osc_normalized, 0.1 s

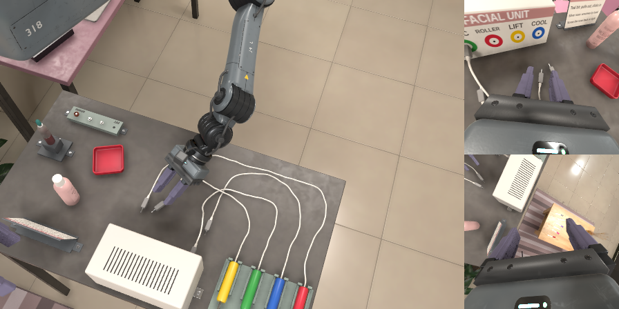R 344 -396 1025, 47 14 -87, 78 -53 34, 94. L 363 -65 768, -12 -79 -60, -99 15 0, 34. Base. Camera 772 -318 1833, -29 37 -88, 77 64 2

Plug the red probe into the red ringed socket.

[0.000, 0.000, 0.000, 0.000, 0.000, 0.000, -1.00, -0.011, -0.014, -0.053, 0.000, 0.000, 0.000, 0.29, 0.000, 0.000, 0.000]
